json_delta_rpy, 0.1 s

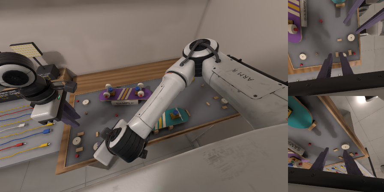R 318 101 885, 41 40 -82, -70 72 0, 52. L 400 200 946, 0 0 -100, -100 0 0, 26. Base. Camera 142 -21 1349, 59 -17 -79, -28 -96 0

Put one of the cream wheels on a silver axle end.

{"right": {"position": {"x": -1.5, "y": 11.2, "z": -2.1}, "rotation": {"roll": 1.8, "pitch": -1.5, "yaw": 6.2}}}
